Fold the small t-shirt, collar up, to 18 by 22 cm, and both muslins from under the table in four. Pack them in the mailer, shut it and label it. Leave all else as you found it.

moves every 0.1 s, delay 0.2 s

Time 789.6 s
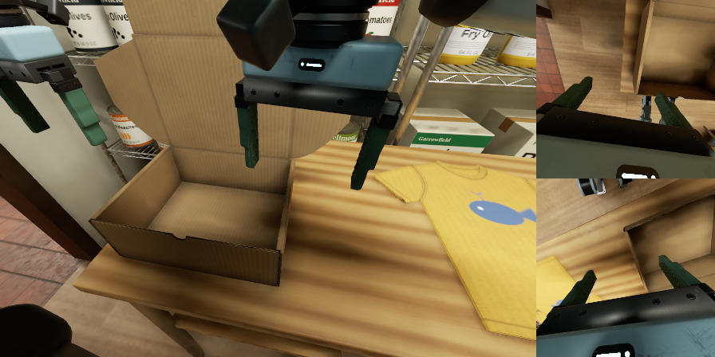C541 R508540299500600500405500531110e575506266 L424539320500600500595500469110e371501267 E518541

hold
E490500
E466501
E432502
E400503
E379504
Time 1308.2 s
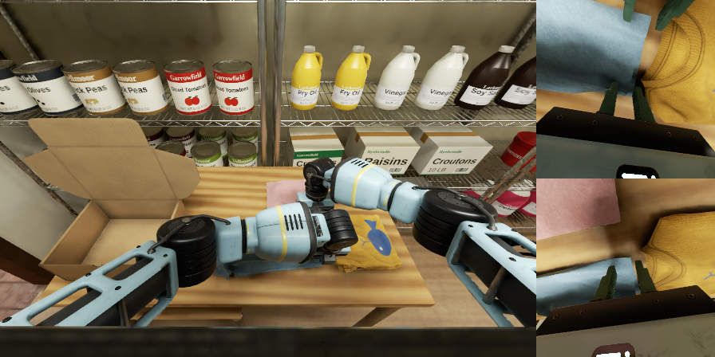C544 R536655350501597475600500506033e579579305 L536655325499598517600500505027e463588296 E500544

R499504499 L499504500
R499506499 L499505501501500500504
R499506499499500500500 L498505501
R499505499 L498505501
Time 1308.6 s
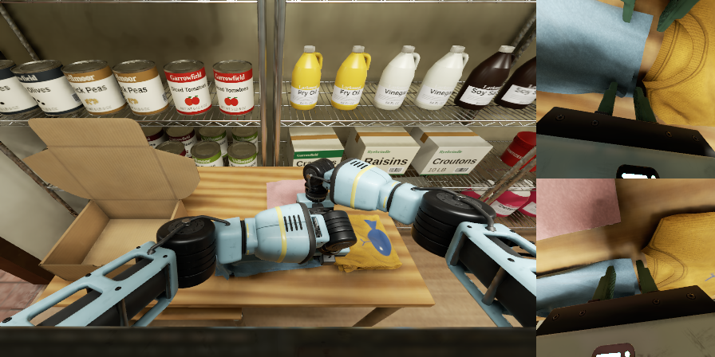C544 R536657350501597475600500505036e578580304 L535657325499598518600500505031e463588296 E500544

R499504500 L499505501501500500500
R500504500 L499504501
hold
hold
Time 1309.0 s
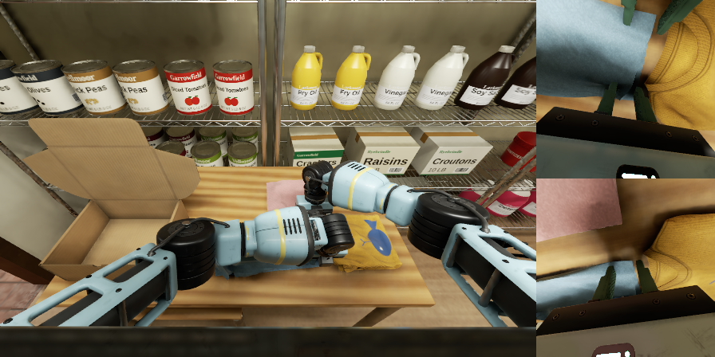C544 R535659350501597474600500506036e577580304 L535659326499598519600500505031e463589296 E500544

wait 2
R500502500 L500502500
R500503500 L500503500
R500504500 L500504499
R500504500 L500503500
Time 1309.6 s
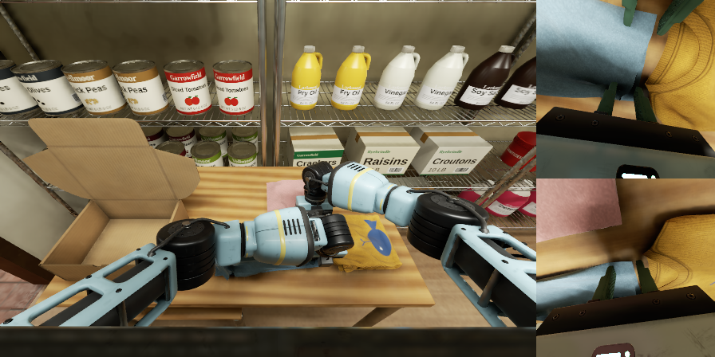C544 R536660350501597474600500505036e576581304 L534659326499598519600500505031e463590295 E500544

R500504500 L500503500
R500503500 L500504500
R500504499
L500503500
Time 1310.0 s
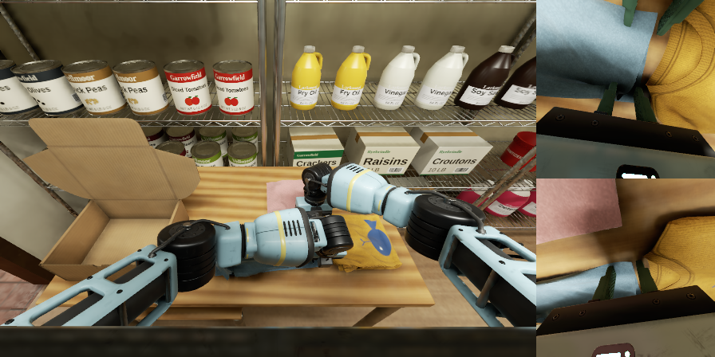C544 R536661350501597474600501505036e576581304 L534660326499598519600500505031e463590295 E500544

hold
R500503500
hold
hold
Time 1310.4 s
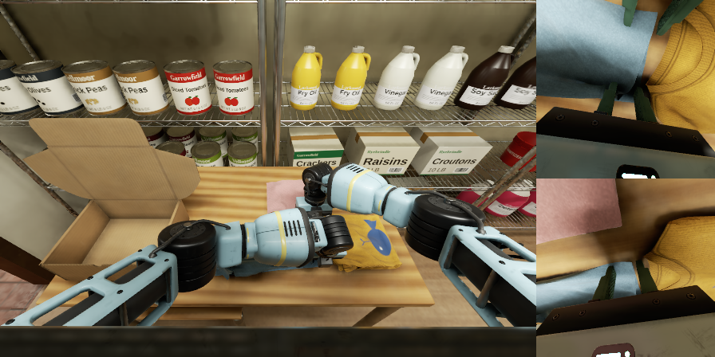C544 R536661350501597474600501505036e576581304 L534660326498598519600501505031e463590295 E500544

hold
R499503499499500499491 L500503500500500499493
R497503499 L498503500
R496503499500500499486 L496503500500500500490
R495503500 L496503500500500500494
R497503500 L497503500
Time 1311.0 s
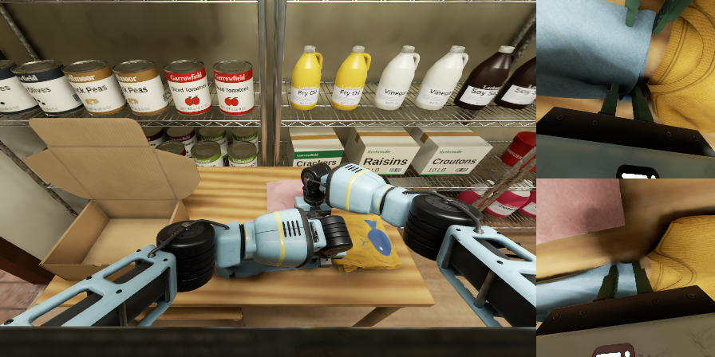C544 R534661350501597474600501505017e575581304 L534660326499598519600500505021e462590296 E500544

hold
hold
L499501500
L499499500499499501514
L502498500499499504500
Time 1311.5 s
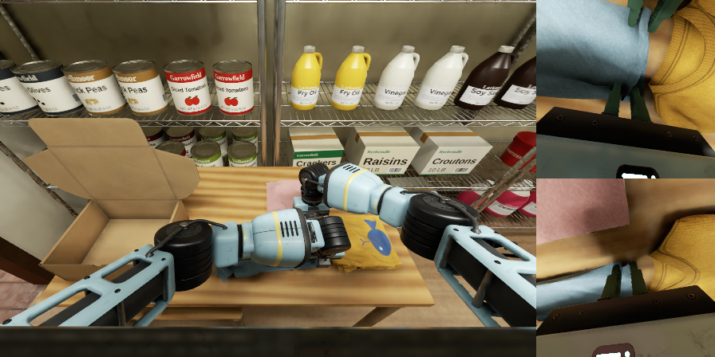C544 R533661350501597474600500505017e574581305 L533660326499598520600500505018e461590296 E500544

L505497500499499506500
hold
L501499501500500502500
L500500501
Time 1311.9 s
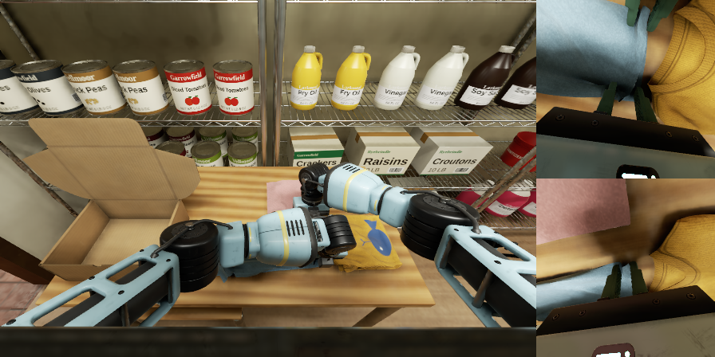C544 R533661350501597474600500505017e574581305 L534659325493598518600506506032e466589295 E500544

hold
R500503499
L500501500
hold
L500502500e500497502
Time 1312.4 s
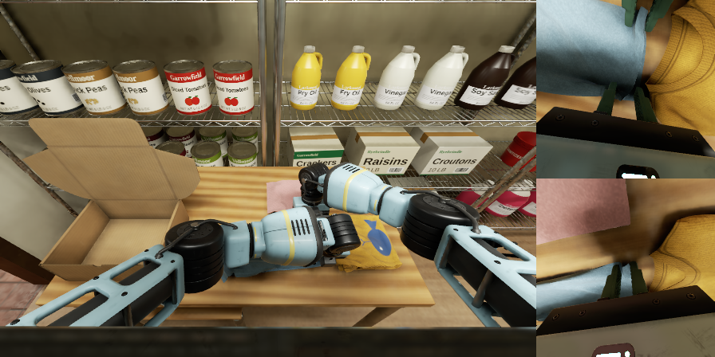C544 R533661350501597474600500505017e574581305 L534659325492598518600507506032e467589294 E500544

L500504500
L500504500e501497501
L500504500
L500504500
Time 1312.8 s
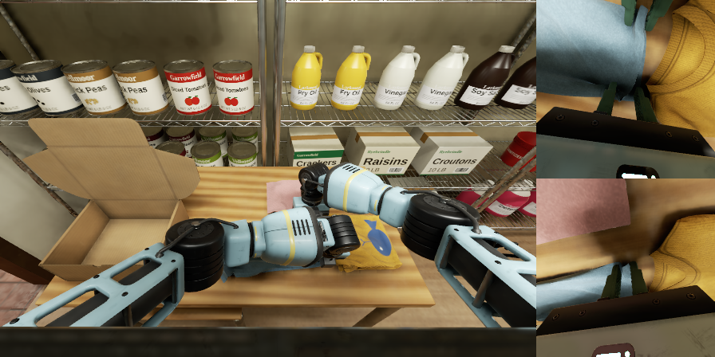C544 R533660350501597474600500505017e574581304 L534660325492598518600507506031e467588295 E500544

L499504500
hold
hold
hold
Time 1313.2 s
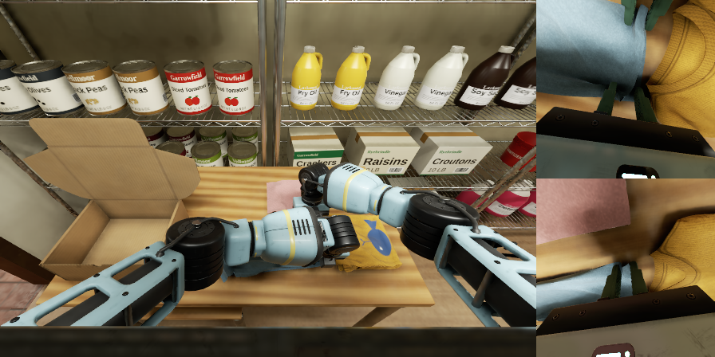C544 R533661350501597474600500505017e574581305 L535660325493598518600506506031e467587295 E500544

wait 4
L499503500500500501493
L497503500
L495503501500500500492
L494503501
hold
